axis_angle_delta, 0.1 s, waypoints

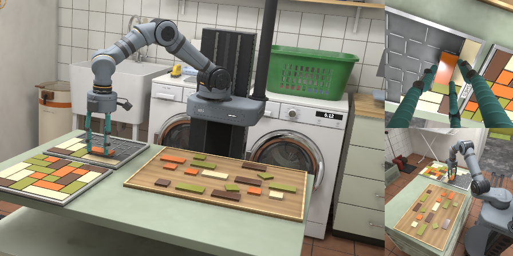R 546 -266 42, 0 0 -100, 50 87 0, 58. Camera 1891 456 573, -92 -27 -27, -31 95 9

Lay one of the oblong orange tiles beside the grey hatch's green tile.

position: 0.0 0.0 -0.4; gripper: 5.0
